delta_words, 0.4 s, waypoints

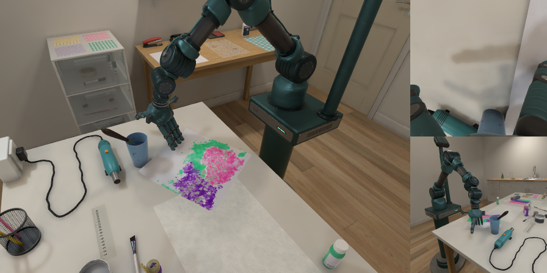R -183 626 787, -20 97 12, 84 23 -49, 126, tips 0 -102 125, 35 98 133, 12 99 132, -12 98 133, -35 102 129. Camera 667, 1 63 77, 100 -2 0

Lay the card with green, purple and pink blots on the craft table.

R left 2 down 20 away 4 tipnear 1 tipright 1t500499500i500504496m500503497r500504495l500500500
